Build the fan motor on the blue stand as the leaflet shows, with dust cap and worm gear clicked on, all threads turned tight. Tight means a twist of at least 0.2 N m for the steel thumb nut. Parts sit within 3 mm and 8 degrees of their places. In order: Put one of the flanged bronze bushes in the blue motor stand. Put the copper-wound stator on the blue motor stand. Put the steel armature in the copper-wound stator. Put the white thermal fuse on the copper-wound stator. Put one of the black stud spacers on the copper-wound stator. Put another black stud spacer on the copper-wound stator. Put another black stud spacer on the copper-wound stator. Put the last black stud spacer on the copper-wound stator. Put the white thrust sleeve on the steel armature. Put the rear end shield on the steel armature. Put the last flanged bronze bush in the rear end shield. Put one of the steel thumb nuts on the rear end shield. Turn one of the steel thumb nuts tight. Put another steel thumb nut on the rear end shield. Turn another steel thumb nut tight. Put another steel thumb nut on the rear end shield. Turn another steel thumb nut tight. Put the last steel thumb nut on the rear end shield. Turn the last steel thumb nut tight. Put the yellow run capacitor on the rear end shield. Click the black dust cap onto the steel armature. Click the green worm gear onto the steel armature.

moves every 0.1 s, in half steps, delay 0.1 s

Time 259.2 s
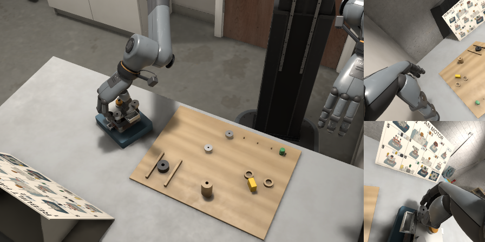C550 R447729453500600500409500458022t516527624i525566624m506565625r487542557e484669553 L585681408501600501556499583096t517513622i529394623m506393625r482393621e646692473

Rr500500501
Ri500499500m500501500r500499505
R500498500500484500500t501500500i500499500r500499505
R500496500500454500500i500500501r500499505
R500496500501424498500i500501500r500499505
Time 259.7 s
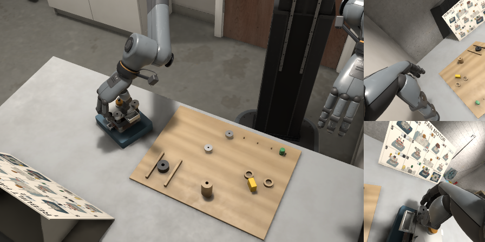C550 R447729453500600500413500450026t516525624i525567625m506568625r487541561e483668554 L585681408500600501556499583096t517513622i529394623m506393625r482393621e646692473

R500498500501402498500t500501500r500499504e459404522
R500498500498402499500r500500503
R499496498498424499500
R501496498498444499500
R501498498501450498500
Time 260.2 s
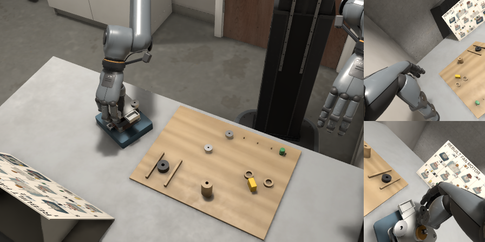C550 R447729453500600500472500404025t517526624i525568624m506568625r487540566e474646557 L585680409500600501556499583096t517513622i529394623m506393625r482393621e646692473

R498498501501452498500
R496496501500452500500
R500498500500448500500e502534492
R504500499501448498500e510570501
R504500501501448498500m500499500
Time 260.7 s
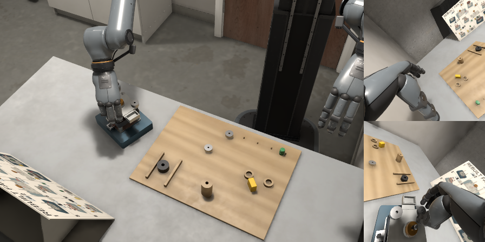C550 R447729453499600500518500402026t517525624i525568624m506568625r487540566e471637549 L585681408500600501556499583096t517513622i529394623m506393625r482393621e646692473

R504500501501450498500i500496500m500495500
R502502499500454500500m500495500
R502502499500470500500i500496500m500495500
R502502501500488500500i500495500m500497500
Rt500505499i500499500m500499499
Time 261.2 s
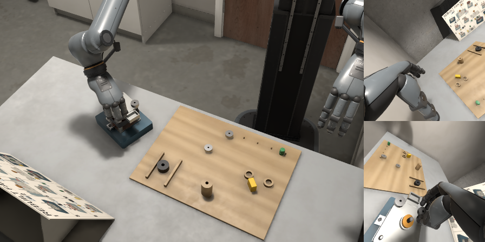C550 R447729453500600500552500415021t517525624i525564625m506562625r487540566e472649544 L585681408500600501556499583096t517513622i529394623m506393625r482393621e646692473

Rt501514497i500496499m500496498r500500498
Rt502522494i499493497m500491496r500500497
Rt502521494m500490496
Rt503523492i499491497m500489495r500500497
R501500498500520500500r500500497
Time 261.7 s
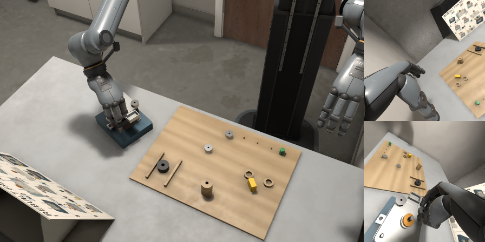C550 R447729453500600500552500415016t517529623i525561624m506561624r487540564e472650544 L585680409501600501556499583096t517513622i529394623m506393625r482393621e646692473

R498500499502554501500
R498500499502570501500r500500497
R498500499499564502500
R498500499498560501500e500474523
R500502500498558499500t502521493r500501498e510512532
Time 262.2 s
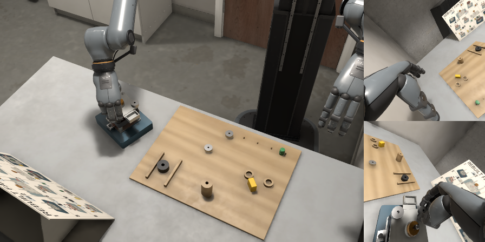C550 R447729453499600501507501400015t517530623i525562624m506561624r487541559e471641550 L586680408500600501556499583096t517513622i529394623m506393625r482393621e646692473

R500502500498562499500t501519494i499492497m500491496
R500502500500568500500t501516495i500493497m500492496r500501498
R500502500500574500500t502519494i499492497m500490496r500501499
R498502501500586500500t503521493i499491497m500488495r500501499
R499502502499600502500t504521493
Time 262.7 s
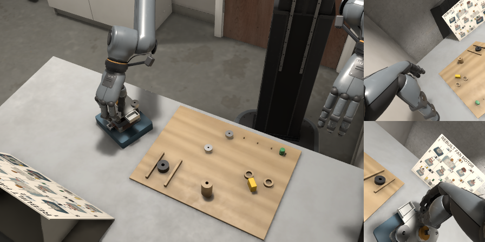C550 R448729453500600500455500411016t516530623i525561624m506562624r487542557e477653558 L585680408501600501556499583096t517513622i529394623m506393625r482393621e646692473

R499502502501590502500
R499502502502564501500t504519494i499491497m500489495
R499502504502534501500t502508498i500496499m500495498
R501502504500514500500t500499500i500501500m500501500
Ri500501500
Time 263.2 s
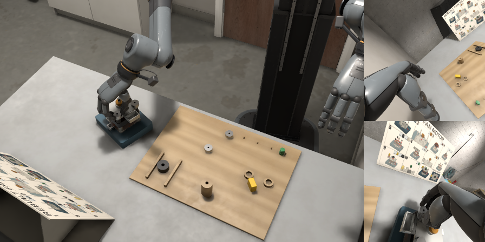C550 R447729453499600500410499457017t515529623i525562624m506563624r486543556e485672553 L585681408500600501556499583096t517513622i529394623m506393625r482393621e646692473

Rt500498500i500501500m500501500
Rt500498500i500502500m500501500
R499502502m500501500
Ri500501500m500501500
hold
R500498500500476500500
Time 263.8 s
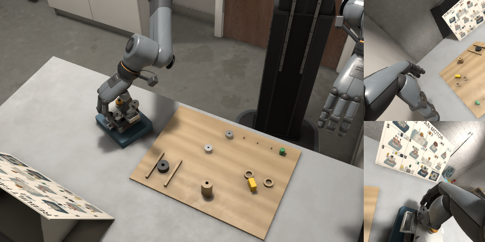C550 R447729453500600500409500458022t515527623i525566624m506566625r486543556e486672553 L585681408500600501556499583096t517513622i529394623m506393625r482393621e646692473

R500496500500442500500
R499496502500414500500
R500498500501398498500t501499500m500501500r500499504e451396520
R498498499501408498500i500501500m500502500r500499505
R499496498500428500500r500499505
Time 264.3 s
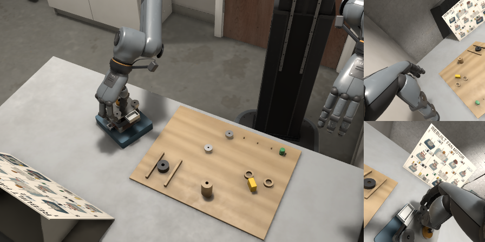C550 R448729453500600501446501416023t515526623i525566624m506566625r487542557e479658559 L585680409500600501556499583096t517513622i529394623m506393625r482393621e646692473

R501496496498440499500i500501500r500499503
R501496498498444499500r500499503 L502500499
R497496503500446500500r500499503
R498498501501444498500
R502498499501442498500r500500501e507558488
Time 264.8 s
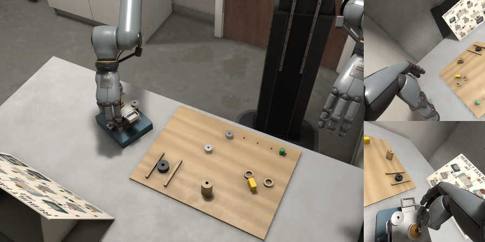C550 R447729453499600500502500400025t516526623i525567624m506568625r487540564e471638551 L585681408500600501556499583096t517513622i529394623m506393625r482393621e646692473

R504500499501442498500t501501501m500498500r500500502e516578488
R502500501501448498500t501499501i500496501m500495500
R500502500500456500500i500496500m500495500
R500502500500472500500t500499500i500495500m500495500
Rt500506499m500498499
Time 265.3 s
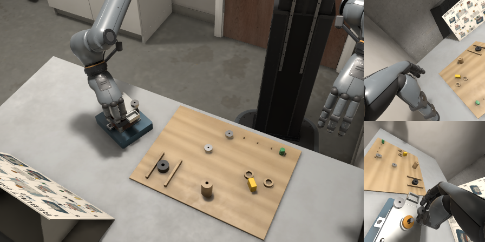C550 R447729453500600500548500412023t517525624i525564625m506564625r487540566e473652546 L585680408501600501556499583096t517513622i529394623m506393625r482393621e646692473

Rt501515497i500494499m500496498r500500498
Rt502523493i499491496m500492496r500500497
Rt503525492i499489496m500490496r500500497
Ri499487495m500489495r500500497
Ri499487496r500500497
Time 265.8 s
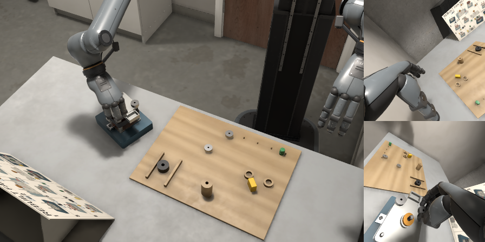C550 R447729453500600500552500415016t517530623i525562624m506561624r487540564e473653545 L585680408501600501556499583096t517513622i529394623m506393625r482393621e646692473

Rr500500497
Rt503524492r500500497
R501498498
Rr500501497
hold
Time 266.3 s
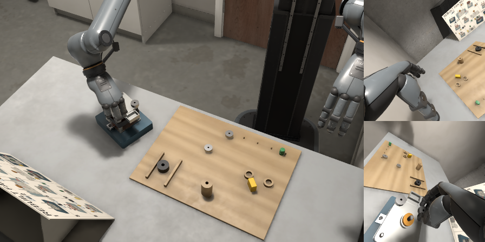C550 R447729453500600500552500415015t517529623i525562624m506561624r487540560e473653544 L585680408501600501556499583096t517513622i529394623m506393625r482393621e646692473

hold
R501498498500534500500r500501499
R499498498499566502500
R498498499499576502500
R498498499499570502500e499468533
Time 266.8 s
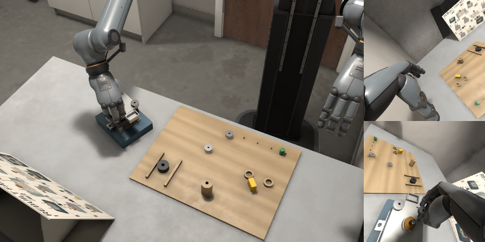C550 R447729453500600501531501405015t516529623i525561624m506561624r487542557e473649549 L585680408501600501556499583096t517513622i529394623m506393625r482393621e646692473

R498500499500568500500e512508534
R498500499498570499500
R498500499498574501500e537576533
R498500499499576502500t508524492r500501500
R498500501499566502500
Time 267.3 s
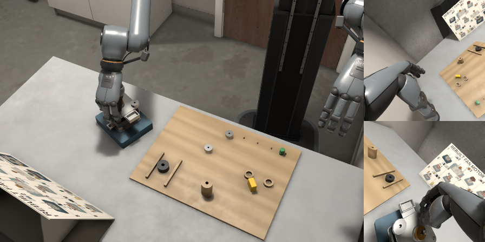C550 R448729453500600500467501405015t513529623i525561624m506561624r487542557e477653558 L585680408500600501556499583096t517513622i529394623m506393625r482393621e646692473

R498500501499550502500
R500500500500496500500
Rt510524492
hold
hold
